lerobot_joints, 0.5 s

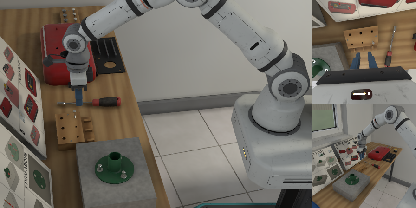R joints 9 46 83 0 51 -16, 677 -94 144, 0 0 -100, 12 -99 0, 23. Torso joints 507. Base. Camera 573 1061 1065, -10 -77 -63, -100 6 7
{"j1.pos": 8.8, "j2.pos": 45.6, "j3.pos": 83.2, "j4.pos": 0.2, "j5.pos": 51.2, "j6.pos": -16.0, "grip.pos": 21, "t1.pos": 507.1, "forward.pos": 0.0, "left.pos": 0.0, "turn_left.pos": 0.0}

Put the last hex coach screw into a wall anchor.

{"j1.pos": 11.8, "j2.pos": 55.1, "j3.pos": 76.8, "j4.pos": 0.1, "j5.pos": 48.0, "j6.pos": -21.9, "grip.pos": 21, "t1.pos": 507.2, "forward.pos": 0.2, "left.pos": 0.0, "turn_left.pos": 0.0}
